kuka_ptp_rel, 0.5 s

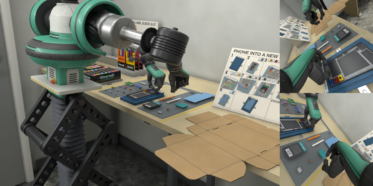R joints 35 85 -54 133 50 -43 34, 389 -232 94, 1 0 -100, 90 43 1, 2, tips 17 34 107, 18 60 108, 6 43 75, -10 40 66, -21 39 60. L joints 80 30 -101 86 104 -41 -42, 461 -15 32, 0 0 -100, -5 100 0, 0, tips 18 -35 106, 19 -55 108, 6 -44 65, -10 -41 58, -21 -41 52. Torso joints 306. Base. Camera -534 -1125 522, 59 74 -32, 78 -63 -1

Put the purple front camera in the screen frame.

R: PTP_REL {A1 -0.02, A2 0.00, A3 -0.03, A4 -0.20, A5 0.18, A6 0.17, A7 -0.21}
R: GRIP(2.9)
L: PTP_REL {A1 -0.45, A2 -1.35, A3 0.47, A4 -1.93, A5 0.36, A6 -0.41, A7 -0.67}
